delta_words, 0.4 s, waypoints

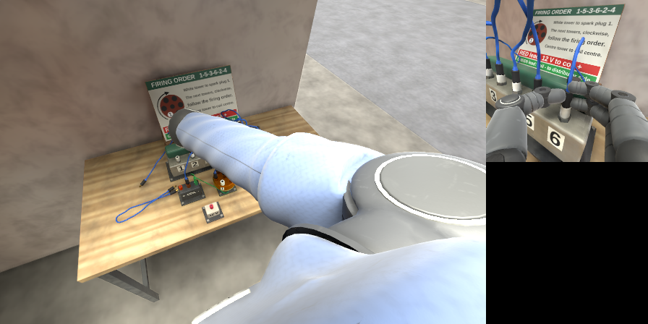R 2 761 822, -77 5 64, 64 -9 77, 4, tips 0 -13 157, 15 10 160, -15 16 160. Base. Head -38 50. Camera 899, 0 77 64, 100 0 0

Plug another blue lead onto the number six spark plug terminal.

R down 1 near 1 tipleft 1 open 15t500488502i500513500m500507500 B500500500 E501500
